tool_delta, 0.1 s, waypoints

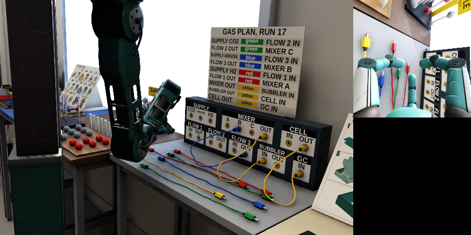R -60 340 1299, 9 61 79, 86 -44 25, 37, tips 0 -27 136, 23 13 136, -23 13 136. Base. Camera 456, 1 22 98, 100 -3 0

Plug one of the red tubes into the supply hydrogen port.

R492456545522485497499t500501500i500500500m500500500 B500500500
